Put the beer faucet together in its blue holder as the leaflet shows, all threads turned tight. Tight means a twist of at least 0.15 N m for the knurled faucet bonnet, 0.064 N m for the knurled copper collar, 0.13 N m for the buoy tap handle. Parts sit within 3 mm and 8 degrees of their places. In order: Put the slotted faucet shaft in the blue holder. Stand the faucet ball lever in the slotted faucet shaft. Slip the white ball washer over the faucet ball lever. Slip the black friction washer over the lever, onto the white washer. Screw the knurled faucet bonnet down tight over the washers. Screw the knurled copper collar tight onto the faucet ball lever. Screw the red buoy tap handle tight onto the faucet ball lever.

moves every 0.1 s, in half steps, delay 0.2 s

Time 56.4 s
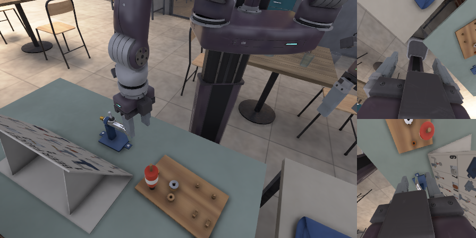C544 R485601339500600501451501413048e500479359 L611570335500600500401500487094e618456376

R571514444497402499500
R567516446497404499500
R564520451499410498500
R553536461499426498500
R540554470499446498500
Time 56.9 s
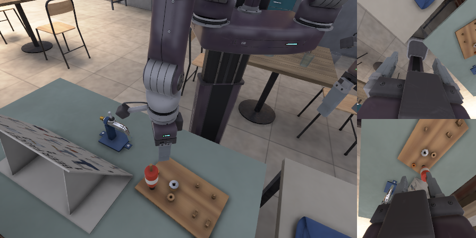C544 R503605324500600501538501407051e513485349 L612570335500600500401500487094e618456376

R522576482497468499500
R510588493497486499500
R503584501
R501570502
R499548503
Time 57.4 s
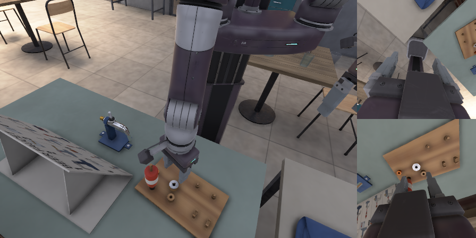C544 R510623318500600501568501427051e516503342 L612570335500600500401500487094e618456376

R499528503
R501510502498500501500
hold
hold
hold
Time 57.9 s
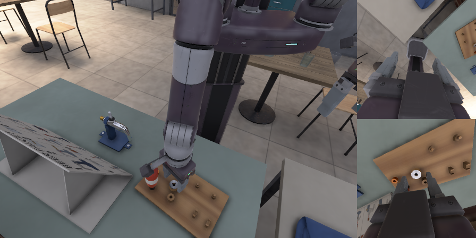C544 R510633318500600501568500427051e516510341 L611570335500600500401500487094e618456376

hold
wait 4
R499506503500500500488
R499516503
R501526504
R501530502
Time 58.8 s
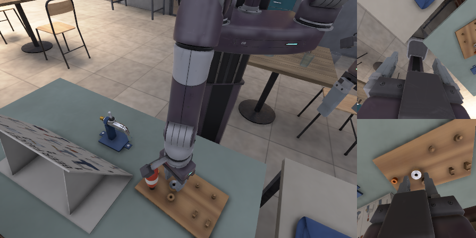C544 R510635318500600501568500427039e515512341 L612570335500600500401500487094e618456376

R502526503
R501514502
R501504502
hold
hold
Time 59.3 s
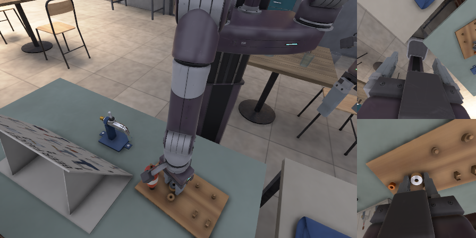C544 R510640318500600501568500427039e515517340 L611570335500600500401500487094e618456376

R501498502500500500461
hold
hold
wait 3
R499486503
R499470503
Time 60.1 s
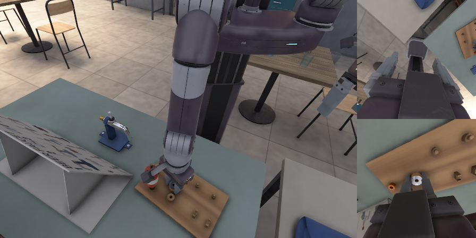C544 R510640318500600501568500427028e515517340 L612570335500600500401500487094e618456376

R502446503
R502424503500502500500
R497412507500508500500
R491410511502520499500
R479426522503542501500
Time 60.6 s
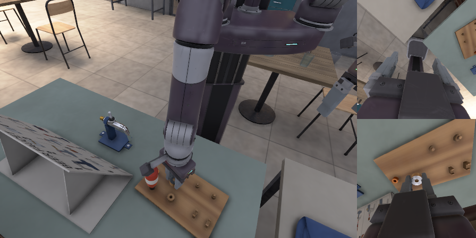C544 R509628318500600500567500426028e515502342 L611570335500600500401500487094e618456376

R466444531503562501500
R454462542500582500500
R446472549500596500500
R445476550500600500500
R445478550503602501500
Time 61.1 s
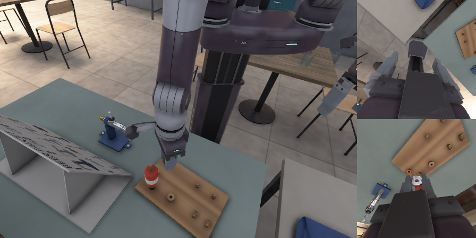C544 R501612325500600500520500402028e508489349 L612570335500600500401500487094e618456376

R446478552503602501500
R445478550501600502500
R445476550500600500500
R443476551500602500500
R444478553501602502500
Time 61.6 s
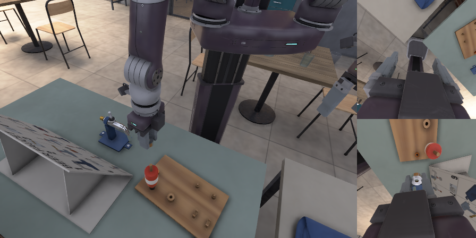C544 R486607338500600500433500425028e497483359 L611570335500600500401500487094e618456376

R445478550501602502500
R445478550502598499500
R446478549500594500500
R453480545501580502500
R458482538501560502500
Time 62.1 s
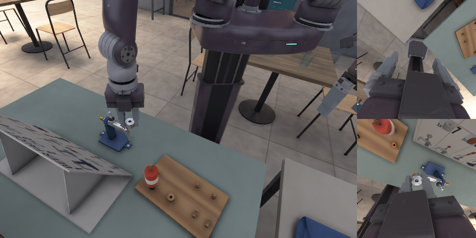C544 R471601351501600500400501508028e488478370 L611570335500600500401500487094e618456376

R472486527500534500500
R483492517500518500500
R494496509
hold
hold
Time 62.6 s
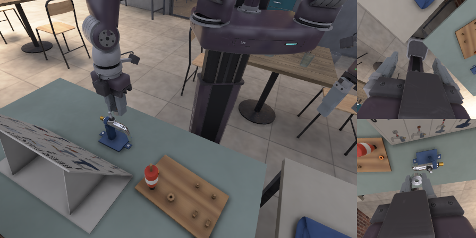C544 R462598358501600500411500546028e484477375 L611570335500600500401500487094e618456376

hold
hold
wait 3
R491500508
R479502515
R467508523
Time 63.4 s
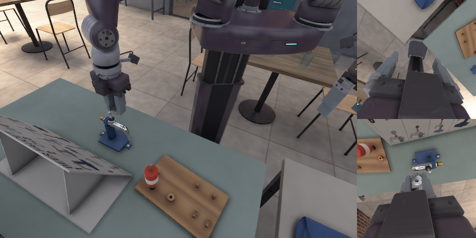C544 R462598358501600501411500546028e484477375 L611570335500600500401500487094e618456376

R462514526
R470522520
R485526513
R495522506
R499516503
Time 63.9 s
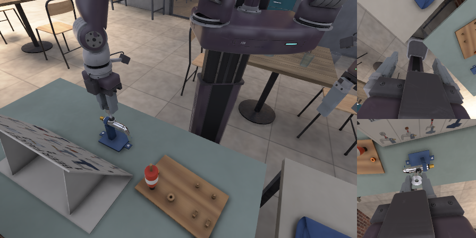C544 R454603363501600500411501546028e478482378 L611570335500600500401500487094e618456376

hold
hold
R502498503
hold
hold
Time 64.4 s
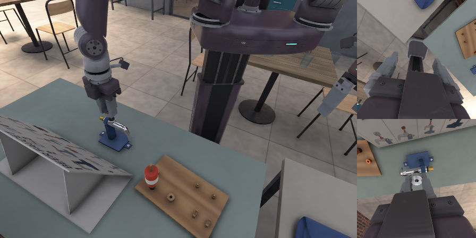C544 R454606363501600500411500546028e477485378 L611570335500600500401500487094e618456376

R501502502
R504506502
R504508502
R502508503
R502510503
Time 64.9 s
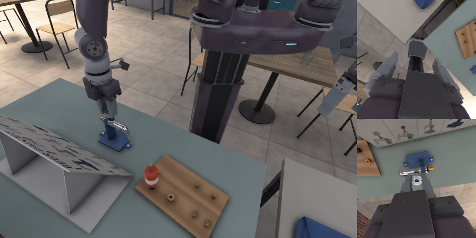C544 R454607363501600500411500546028e476486377 L611570335500600500401500487094e618456376

R502510503
R502508503
R503508505
R503508505
R503510505
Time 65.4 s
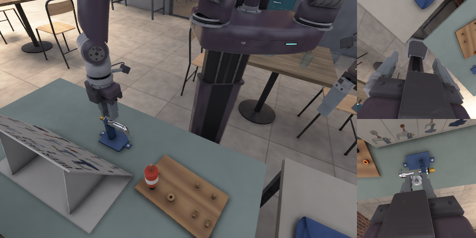C544 R454610363501600500411500546028e475488377 L611570335500600500401500487094e618456376

R502510503
R501508502
R501508502
R502508503
R501498502
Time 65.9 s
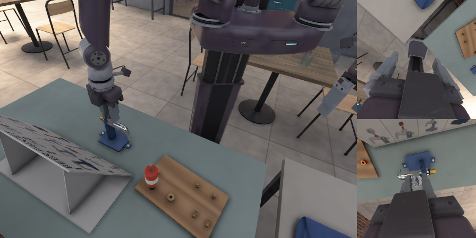C544 R454613364501600500411500546029e475491376 L611570335500600500401500487094e618456376

hold
hold
hold
hold
hold
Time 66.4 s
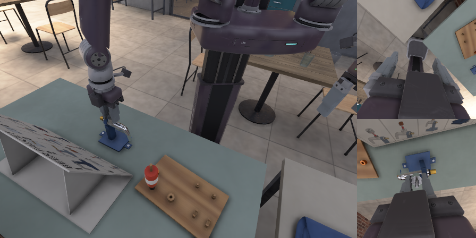C544 R454614364501600500411500546028e475491376 L611570335500600500401500487094e618456376

hold
R502500503500508500500
R502500503500548500500
R502500503500590500500
R502500503500610500500
R501500502500616500500
R501500502500618500500
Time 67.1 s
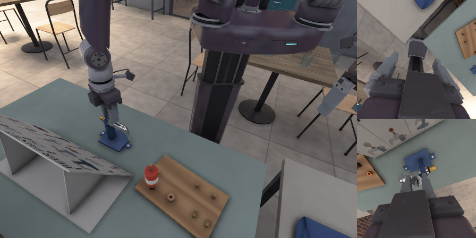C544 R454614364501600501439500579028e475491376 L611570335500600500401500487094e618456376

R501500502500618500500
R503500501500616500500
R503500501500616500500
R503500501500614500500
R502500499500616500500
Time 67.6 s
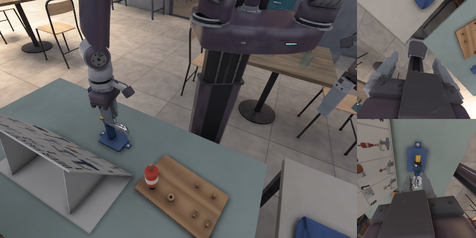C544 R454614364501600501540499592028e474491376 L611570335500600500401500487094e618456376

R502500499500616500500
R502500499500618500500
R502500499500616500500
R501500497500616500500
R499498498500616500500
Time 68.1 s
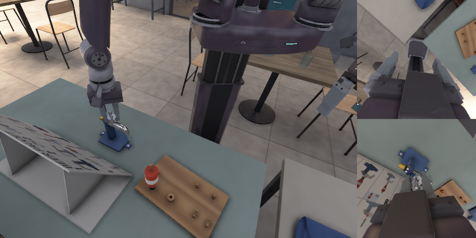C544 R454614364501600501600499509028e474491376 L612570335500600500401500487094e618456376

R499498498498606501500
R499498498499568503500
hold
R499498498498504501500
hold
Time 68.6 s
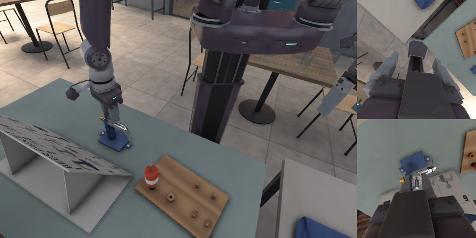C544 R455614364501600501573500432028e474491376 L611570335500600500401500487094e618456376

hold
R501498502500500500500
hold
hold
hold
hold
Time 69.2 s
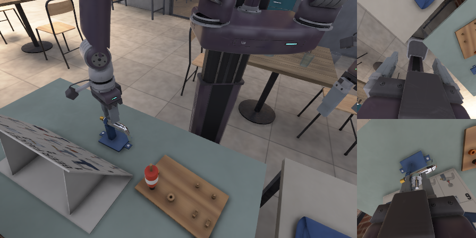C544 R455614364501600501573500432028e474491376 L611570335500600500401500487094e618456376

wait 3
R501498502500500500510
hold
R502498503
R501498502498470501500
R500498500498422501500
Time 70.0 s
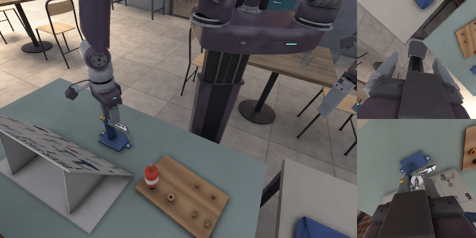C544 R454614364501600501573500432038e474491376 L611570335500600500401500487094e618456376

R500498500500392500500
R501498502500384500500
R501498502500382500500
R502498503500382500500
R502498503500382500500
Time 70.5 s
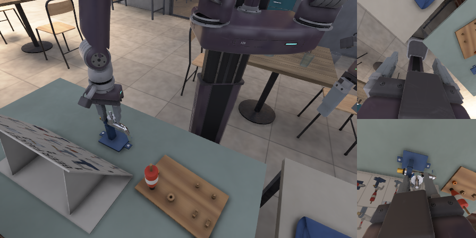C544 R454614364501600501599499516038e474491376 L611570335500600500401500487094e618456376

R501498502500382500500
R501498502500382500500
R501498502500380500500
R502498503500382500500
R502498503500382500500
